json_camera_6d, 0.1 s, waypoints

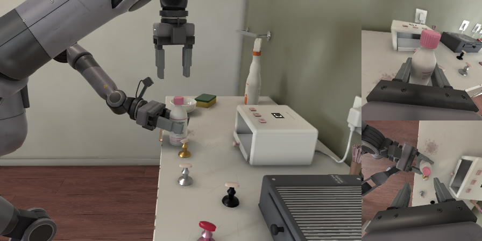R -19 -125 706, -1 93 37, 94 -12 32, 60. L 3 12 774, 92 32 -20, -32 34 -89, 49. Camera 357, 1 -93 -37
{"right": {"position": [-0.019, -0.125, 0.706], "rotation": [-0.339, -0.351, 0.873, 0.941, -0.115, 0.320], "gripper": 0.060}, "left": {"position": [0.003, 0.012, 0.774], "rotation": [0.215, -0.883, -0.418, -0.315, 0.342, -0.885], "gripper": 0.049}}

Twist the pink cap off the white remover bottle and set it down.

{"right": {"position": [-0.018, -0.125, 0.705], "rotation": [-0.332, -0.348, 0.877, 0.943, -0.108, 0.315], "gripper": 0.060}, "left": {"position": [0.003, 0.012, 0.774], "rotation": [0.221, -0.877, -0.426, -0.321, 0.347, -0.881], "gripper": 0.044}}
